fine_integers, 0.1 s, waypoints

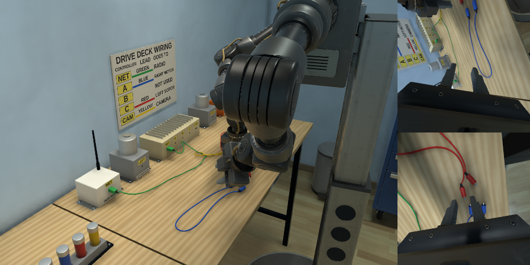R 261 71 61, -3 -10 -99, -97 24 1, 30. L 248 326 177, 56 -47 -68, -31 64 -70, 36. Base. Camera 12 1101 681, 33 -84 -42, -93 -36 0
26109,7103,6066,18807,-24088,905,3003,24758,32587,17668,-7190,24361,-9216,3604,0,0,0

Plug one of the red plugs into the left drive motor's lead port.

25983,7185,4055,18657,-24196,913,3003,24822,32682,17670,-7137,24367,-9205,3604,-42,2,1
